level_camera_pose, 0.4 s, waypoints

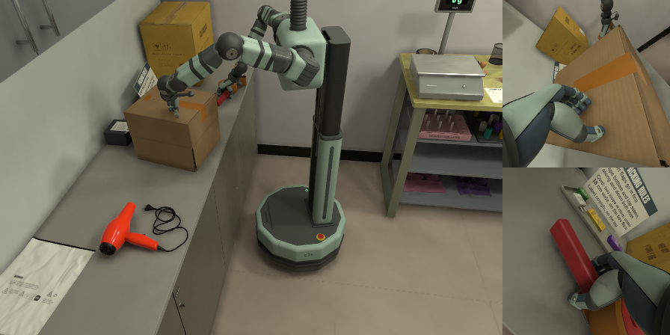R -193 1081 1908, 0 100 1, -100 0 10, 41, tips 13 13 104, 18 66 105, 4 66 105, -11 66 102. L -348 830 1359, 0 100 0, 23 0 -97, 41, tips 13 -12 104, 19 -67 105, 3 -66 105, -10 -66 102. Base. Camera 1895, -3 64 76, 100 4 0
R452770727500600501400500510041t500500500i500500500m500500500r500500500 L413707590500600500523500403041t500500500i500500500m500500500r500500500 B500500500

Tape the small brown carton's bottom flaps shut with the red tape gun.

R451769727500600500400500509028t500505500i500492500m500492500r500493500 L413710590501600500523500403038t497496500i499502500m500499500
